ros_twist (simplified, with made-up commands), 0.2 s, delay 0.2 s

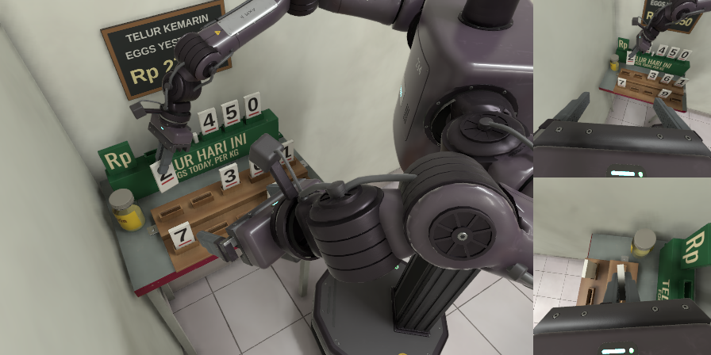R 668 81 196, 32 39 -87, 77 -64 0, 9. L 388 349 421, 63 -46 -63, -62 -78 -4, 110. Base. Camera 294 621 809, 14 -65 -74, -99 -17 -4

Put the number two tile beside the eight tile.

right_twist: {linear: {x: 0.145, y: -0.199, z: 0.004}, angular: {x: 0.00, y: 0.01, z: -0.30}}
right_gripper: {position: 0.000}
left_twist: {linear: {x: 0.002, y: -0.001, z: 0.000}, angular: {x: 0.00, y: 0.00, z: 0.00}}
left_gripper: {position: 0.110}
cmd_vel: {linear: {x: 0.000, y: 0.000}, angular: {z: 0.00}}
